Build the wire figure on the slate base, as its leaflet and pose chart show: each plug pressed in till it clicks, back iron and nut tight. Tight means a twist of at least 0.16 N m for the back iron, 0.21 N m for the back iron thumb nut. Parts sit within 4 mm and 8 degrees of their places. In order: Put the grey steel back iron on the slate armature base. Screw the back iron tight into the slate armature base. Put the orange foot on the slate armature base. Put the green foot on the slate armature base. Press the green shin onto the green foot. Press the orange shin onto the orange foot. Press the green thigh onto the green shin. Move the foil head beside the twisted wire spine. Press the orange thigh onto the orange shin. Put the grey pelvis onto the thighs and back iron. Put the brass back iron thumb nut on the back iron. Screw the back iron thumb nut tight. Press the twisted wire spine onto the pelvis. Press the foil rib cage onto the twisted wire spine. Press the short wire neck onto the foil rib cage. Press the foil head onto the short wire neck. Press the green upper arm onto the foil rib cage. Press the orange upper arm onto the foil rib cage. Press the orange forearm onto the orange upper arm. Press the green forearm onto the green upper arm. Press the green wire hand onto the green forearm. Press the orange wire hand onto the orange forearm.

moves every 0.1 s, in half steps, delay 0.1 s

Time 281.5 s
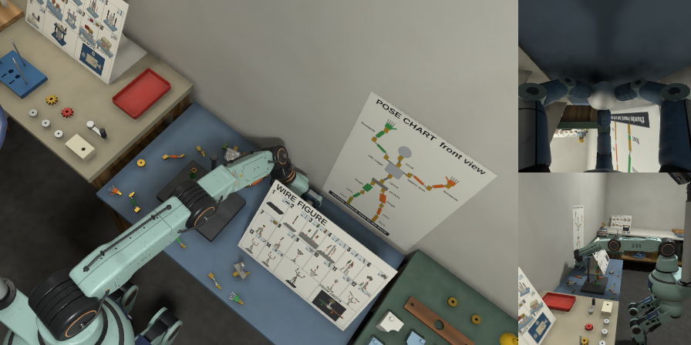C563 R575876407559574469573467560031t500475632i518511631m480511632e481796370

R489468505
R494478503
hold
hold
R500500500
R496496502
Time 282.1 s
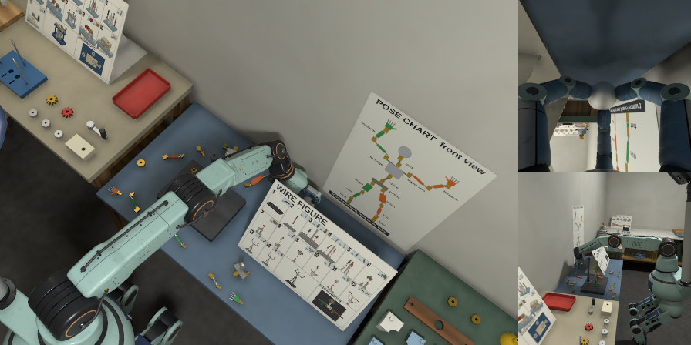C563 R574871408559574469573467560031t500475632i518511631m480511632e480788371

R485474510498492502500
R467448520496482504500
R440436529493466509500i492494496m512494492
R418438533488450513500
R397442522488442517500
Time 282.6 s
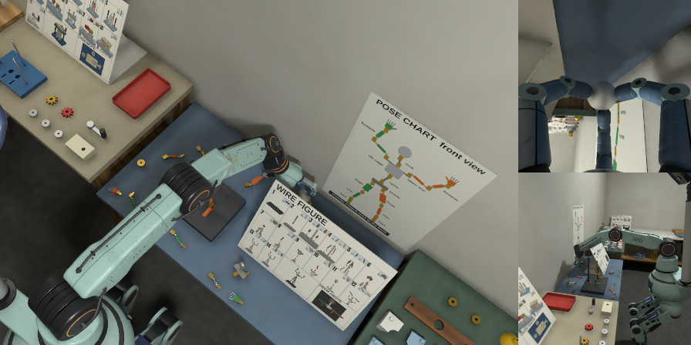C563 R566862412561575476564471571031t500475632i518511631m480511632e476772373

R384444507490442517500
R379442488494448515500
R376442472500456514500
R385442449509472511500
R398448428513490510500
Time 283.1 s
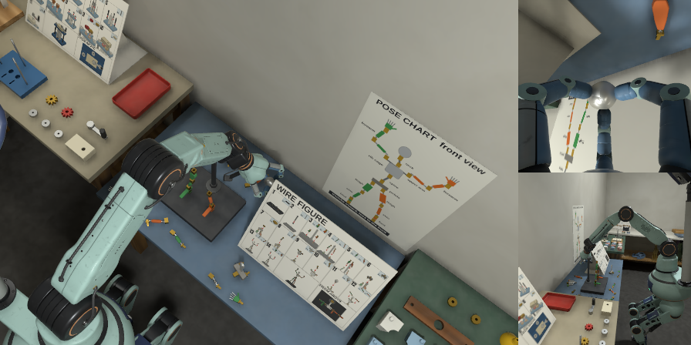C563 R533845412557582504522481596030t500475632i519511632m480511632e457728361

R408464409509508507500
R416480394506520503500
R426502387502528498500
R433524384499532494500
R442552393497532490500
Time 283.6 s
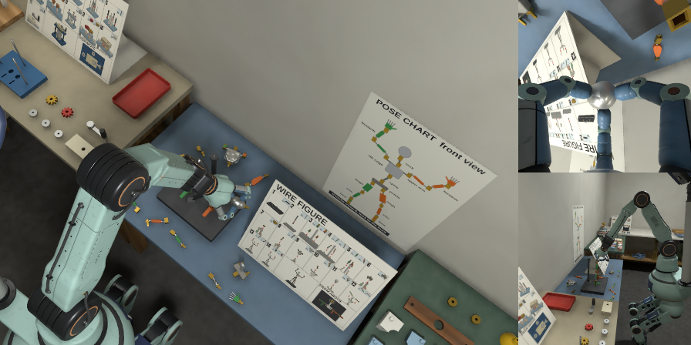C563 R509839386557582503533474591030t500475632i519510632m480511632e446713348

R446576405496528485500
R453594422498520486500
R459602437502514486500
R465598452505508491500i492494496m511493492
R474584467506504497500
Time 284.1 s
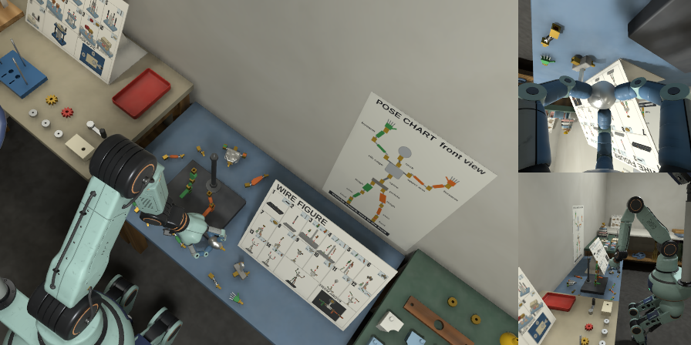C563 R497859365565575491546470583030t500475632i519510632m481511632e451726362

R484568480504504498500
R493552491502502500500
R498536500
R500520500t500509495m510492493
R500512500
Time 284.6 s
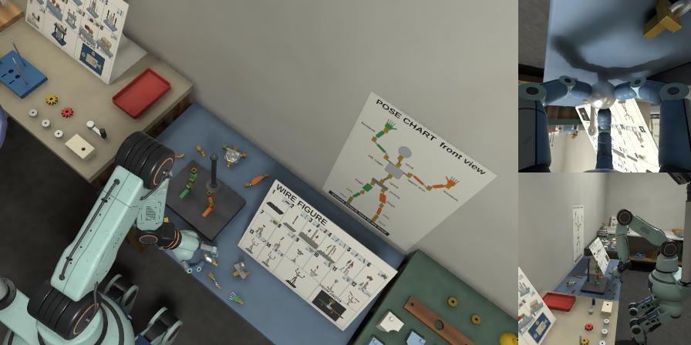C563 R493876360566574491548467581030t500475633i519510632m481511632e457743374

R500510500t500508495i494496497m508493494
R500506500t500506496i496497498m507494495
R500504500t500507496
Ri495495497m509493494
R500504500t500508495i493494496m510492493
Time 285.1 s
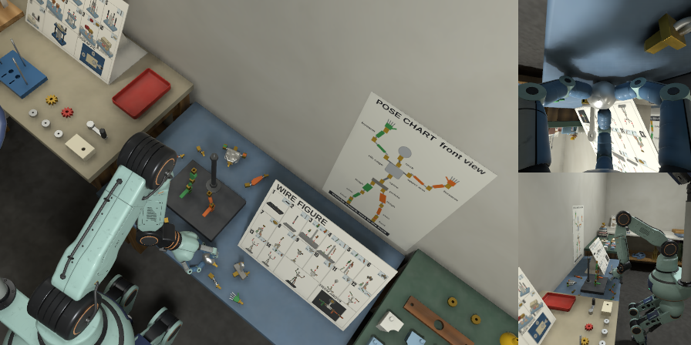C563 R493878360566574491548467581030t500475632i518511632m480511631e458745375

Rm510491493
hold
Rt500507497i495496497m508493495
Rt500502499i498498499m503498499
R500502500t500499500i501500500m499501500
Rt500497500i503502500m497502500
Rt500494500i505503500m495503500
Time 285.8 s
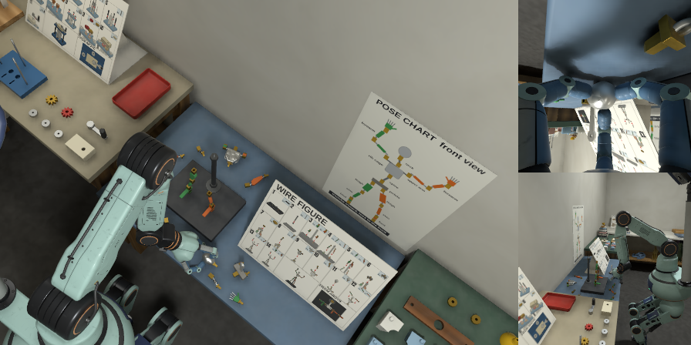C563 R493878360566574491548467581031t500475632i519511632m480511631e458745375

Ri504502500m496502500
Rt500498500i504502500
Ri503502500m499501501
Rm499501501
hold
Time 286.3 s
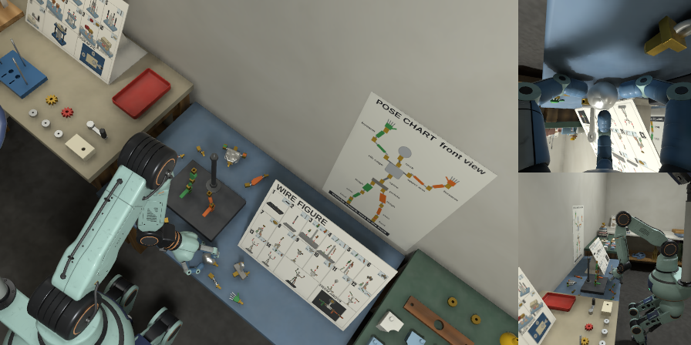C563 R493878360566574492548467581043t500470632i525515632m475514632e458746375

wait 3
R500498500
R498494500
R494486499
R490478501
R488468503
